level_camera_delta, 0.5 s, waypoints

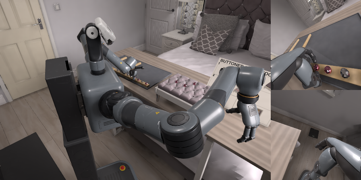R 406 524 513, -16 89 42, 34 45 -83, 96, tips 17 -13 122, 29 102 125, 6 107 124, -18 107 121. L -21 740 1258, 0 100 0, -4 0 -100, 15, tips 18 -25 108, 26 -68 109, 6 -44 75, -13 -40 67. Base. Camera 767, -1 56 83, 100 2 0

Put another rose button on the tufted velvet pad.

R500500500t500500500i501503498m500500500r500500500 L500506500500500500494t500496500i500504500m500500500r500500499 B500500500
